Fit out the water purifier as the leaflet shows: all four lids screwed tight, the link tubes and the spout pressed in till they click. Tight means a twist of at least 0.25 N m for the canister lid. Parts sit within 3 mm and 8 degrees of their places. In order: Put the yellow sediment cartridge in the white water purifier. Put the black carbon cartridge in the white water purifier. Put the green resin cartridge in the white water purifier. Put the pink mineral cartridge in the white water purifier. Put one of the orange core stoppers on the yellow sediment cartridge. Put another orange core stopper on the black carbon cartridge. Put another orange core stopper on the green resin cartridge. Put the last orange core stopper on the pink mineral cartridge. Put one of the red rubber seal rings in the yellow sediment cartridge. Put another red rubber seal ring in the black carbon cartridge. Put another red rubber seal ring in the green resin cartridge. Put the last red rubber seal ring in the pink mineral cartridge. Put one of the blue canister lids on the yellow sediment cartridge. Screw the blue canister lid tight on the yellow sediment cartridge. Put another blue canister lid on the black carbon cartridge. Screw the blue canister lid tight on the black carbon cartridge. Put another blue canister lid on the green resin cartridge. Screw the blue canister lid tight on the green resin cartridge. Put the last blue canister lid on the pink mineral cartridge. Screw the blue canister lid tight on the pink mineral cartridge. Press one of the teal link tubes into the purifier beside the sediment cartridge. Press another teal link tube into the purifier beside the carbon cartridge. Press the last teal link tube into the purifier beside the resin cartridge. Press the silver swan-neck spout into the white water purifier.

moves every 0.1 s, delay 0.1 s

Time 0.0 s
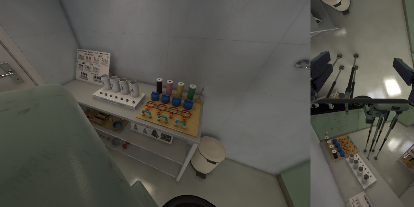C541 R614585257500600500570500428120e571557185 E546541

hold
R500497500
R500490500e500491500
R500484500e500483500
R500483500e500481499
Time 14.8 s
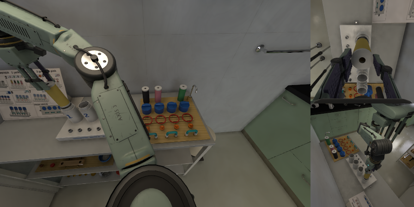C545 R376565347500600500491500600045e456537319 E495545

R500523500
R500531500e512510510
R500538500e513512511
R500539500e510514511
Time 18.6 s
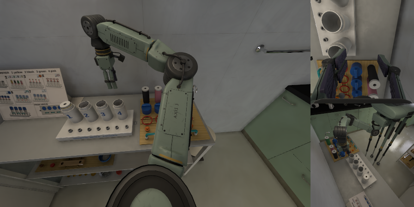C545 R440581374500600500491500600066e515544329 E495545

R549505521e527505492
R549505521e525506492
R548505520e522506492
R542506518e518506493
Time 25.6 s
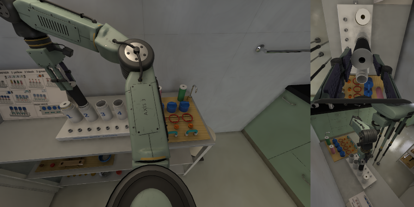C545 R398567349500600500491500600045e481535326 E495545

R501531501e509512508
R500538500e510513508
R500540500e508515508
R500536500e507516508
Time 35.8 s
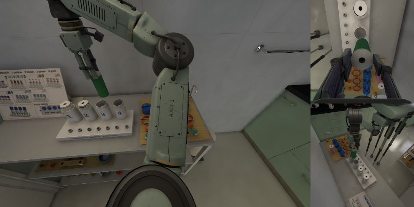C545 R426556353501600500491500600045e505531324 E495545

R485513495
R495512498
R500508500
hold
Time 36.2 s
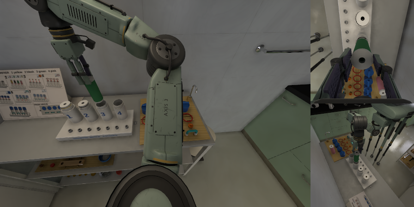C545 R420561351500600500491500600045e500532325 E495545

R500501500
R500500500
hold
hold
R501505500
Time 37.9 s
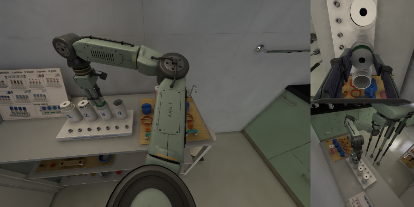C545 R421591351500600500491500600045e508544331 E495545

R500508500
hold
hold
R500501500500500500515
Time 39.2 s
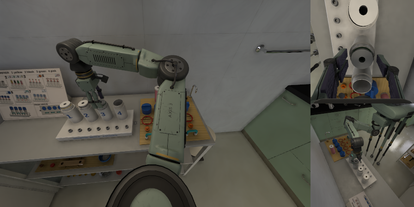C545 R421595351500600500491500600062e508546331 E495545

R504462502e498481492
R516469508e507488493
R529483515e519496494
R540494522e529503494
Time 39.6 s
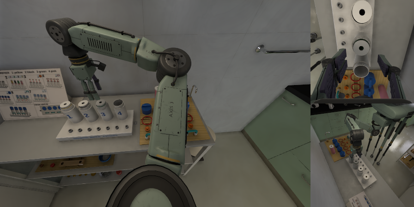C545 R422581352500600500491500600067e509540329 E495545

R546500524e533506493
R549503525e534508492
R549504525e531508492
R549505526e528508492
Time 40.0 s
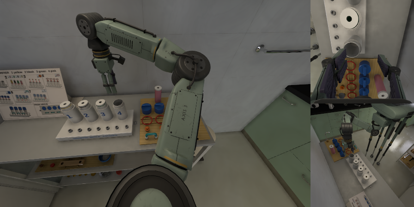C545 R443579362500600500491500600067e522542326 E495545

R550505526e526508491
R549505525e524508491
R549505526e521508492
R548505525e518506492
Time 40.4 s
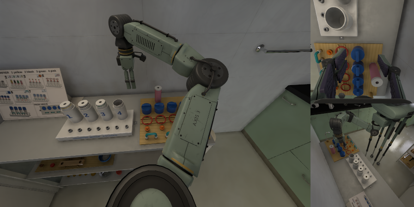C545 R465581374500600500491500600067e534546322 E495545

R549505525e516507493
R546505524e512506495
R545505524e510506496
R536507520e508506496
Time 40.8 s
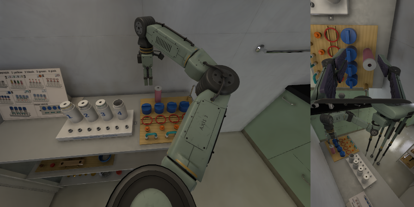C545 R486583385500600499491501600067e541549319 E495545

R526509513
R514511508
R503511503
R499508500
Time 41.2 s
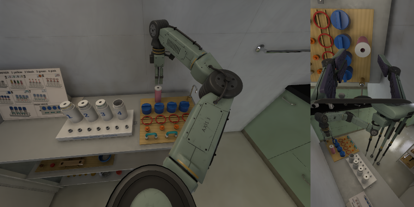C545 R499587391500600500491500600067e544552318 E495545

R500504499
hold
hold
hold
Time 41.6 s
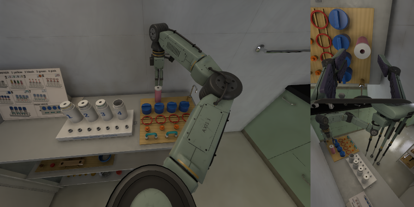C545 R498589391500600500491500600067e545554318 E495545

R500506500
R501512500
R501517501
R501520501e505508499
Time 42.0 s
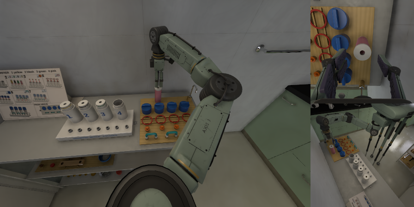C545 R499593391500600500491500600067e546555318 E495545

R501520500e505507499
R500516500e504507499
R499512500
R500507500
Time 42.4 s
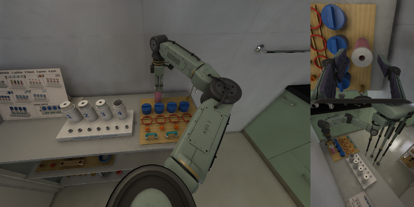C545 R499600391500600500491500600067e547559318 E495545

R500503500
hold
R500500500500500500460
R500500500500500500460
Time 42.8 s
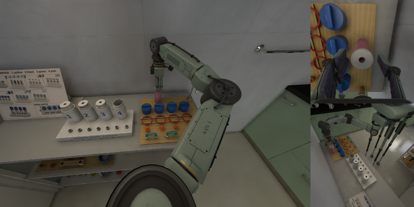C545 R499602391500600500491500600067e548560318 E495545

R500500500500500500460
R500500500500500500460
R500500500500500500460
R500500500500500500460
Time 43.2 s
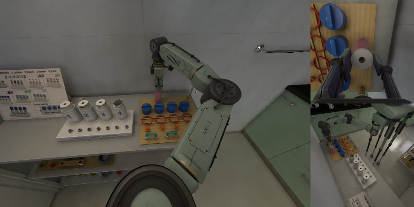C545 R499602391500600500491500600046e548560318 E495545

R500500500500500500490
R500500500500500500490
R500500500500500500490
hold
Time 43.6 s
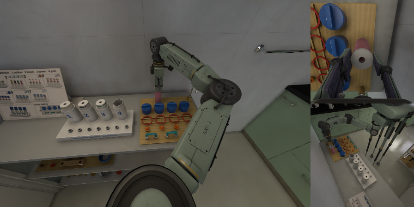C545 R499602391500600500491500600045e548560318 E495545

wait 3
R499492499
R497482498
R489472492
R480467486e492481499
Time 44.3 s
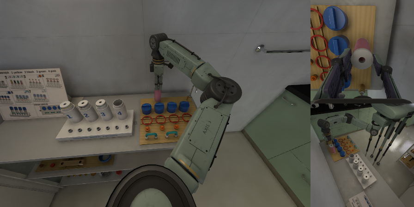C545 R498598391500600500491500600045e547558318 E495545

R472467481e490480500
R467469477e489481500
R466472476e489483501
R464474476e487484502
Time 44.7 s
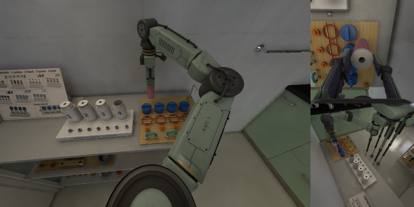C545 R485583382500600500491500600045e543550318 E495545

R465475476e485484502
R465475476e484484502
R464474475e482483502
R464475476e481483502
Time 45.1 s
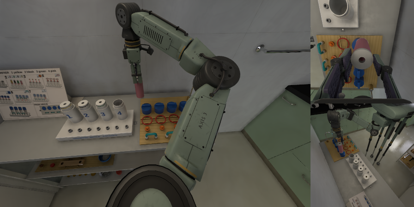C545 R471573372500600500491500600045e537543318 E495545

R464475476e479483502
R466476476e478484501
R466479476e478485501
R468484478e480488501
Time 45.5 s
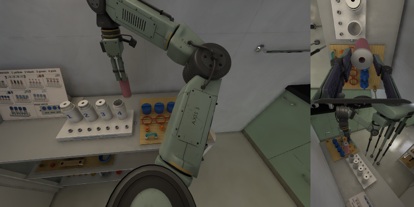C545 R454561360500600500491500600045e528535319 E495545

R474492483e485492501
R482501488
R491507494
R497509498
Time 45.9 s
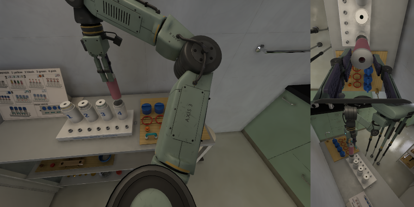C545 R444558354500600500491500600045e521531320 E495545

R500507500
hold
hold
R500500500
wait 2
R500505500
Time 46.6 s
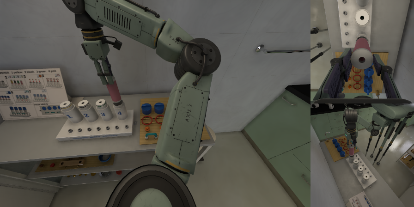C545 R443561353500600500491500600045e521533321 E495545

R500510500
R501512500
R501513499
R500518499e506506501
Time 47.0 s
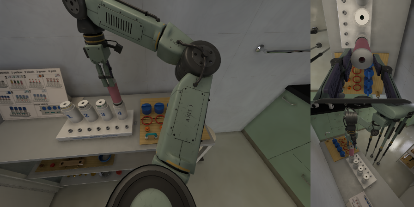C545 R443565353500600500491500600045e522534321 E495545

R500523500e507507501
R500531501e508512504
R500537500e509516505
R500539500e508517505
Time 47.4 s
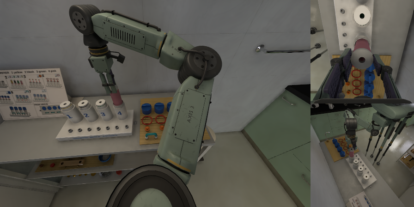C545 R443574353500600500491500600045e525538323 E495545

R500537500e507517505
R500529500e506513504
R500521500e504509503
R500513500
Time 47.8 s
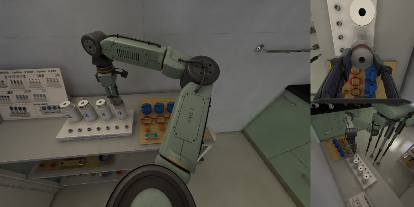C545 R443592353500600500491500600045e528545325 E495545

R500508500
R500504500
hold
hold
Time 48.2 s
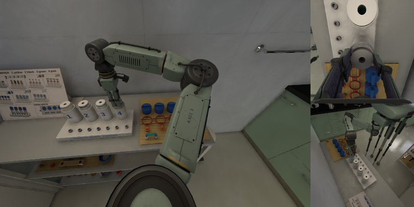C545 R443596353500600500491500600045e528547325 E495545

R500500500500500500514
R500500500500500500513
hold
hold
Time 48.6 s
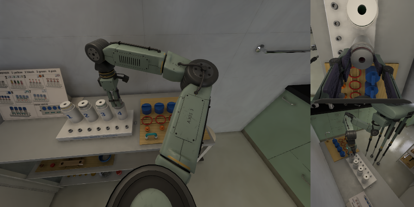C545 R443596353500600500491500600052e528547325 E495545

hold
hold
R500496500
R500488500
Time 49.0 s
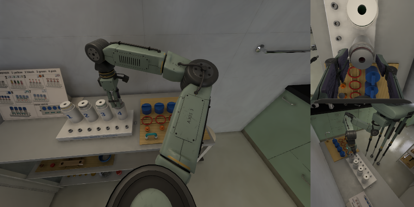C545 R443596353500600500491500600058e528547325 E495545

R505483497500500500472
R513481493
R523487487e521493485
R534496482e533498480
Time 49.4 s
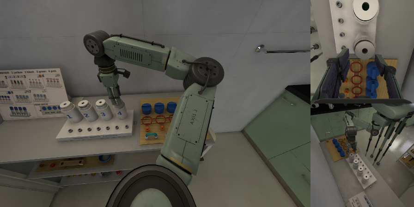C545 R447589351500600500491500600052e530545323 E495545

R540507479e539506478
R539517479e539513478
R537524480e538517477
R537527480e536519476
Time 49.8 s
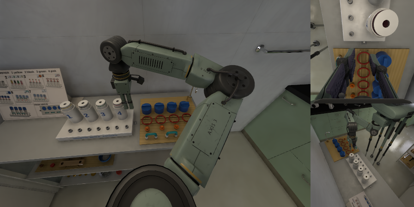C545 R464593342500600501491499600030e546547314 E495545

R535528481e534519475
R533528482e531519474
R527527485e524518478
R517525490e517516485
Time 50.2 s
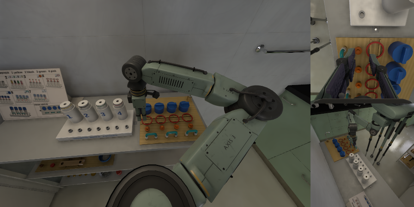C545 R477604335500600501491499600030e561555303 E495545

R509521495e508512493
R503515499e504507498
R500510500
R500505500
